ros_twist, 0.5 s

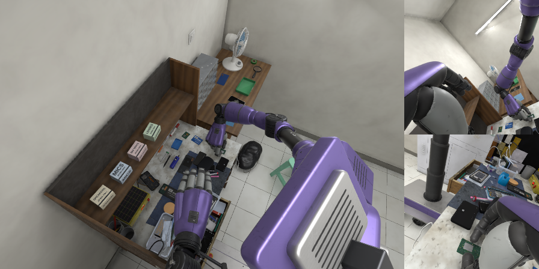R 518 -730 -1, -26 1 -97, 1 100 0, 16, tips 30 52 195, 30 110 196, 11 77 111, -18 73 99, -38 73 89. L 445 -139 568, 21 -51 -83, -21 81 -55, 168, tips 26 18 216, 37 -182 218, 7 -183 219, -22 -184 213, -49 -181 180. Camera 341 194 1552, 20 -53 -83, -90 -43 6

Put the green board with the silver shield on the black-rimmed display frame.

right_twist: {linear: {x: 0.000, y: 0.000, z: 0.023}, angular: {x: 0.00, y: 0.00, z: 0.00}}
right_gripper: {position: 0.001}
right_thumb: {thumb_x: 0.000, thumb_y: 0.000, thumb_z: 0.000}
right_index: {index_x: 0.000, index_y: 0.000, index_z: 0.000}
right_middle: {middle_x: 0.000, middle_y: 0.001, middle_z: 0.004}
right_ring: {ring_x: -0.001, ring_y: 0.004, ring_z: 0.001}
right_little: {little_x: 0.000, little_y: 0.001, little_z: 0.002}
left_twist: {linear: {x: 0.000, y: 0.000, z: 0.000}, angular: {x: 0.00, y: 0.00, z: 0.00}}
left_gripper: {position: 0.168}
left_thumb: {thumb_x: 0.000, thumb_y: 0.000, thumb_z: 0.000}
left_index: {index_x: 0.000, index_y: 0.000, index_z: 0.000}
left_middle: {middle_x: 0.000, middle_y: 0.000, middle_z: 0.000}
left_ring: {ring_x: 0.000, ring_y: 0.000, ring_z: 0.000}
left_little: {little_x: 0.000, little_y: 0.000, little_z: 0.000}
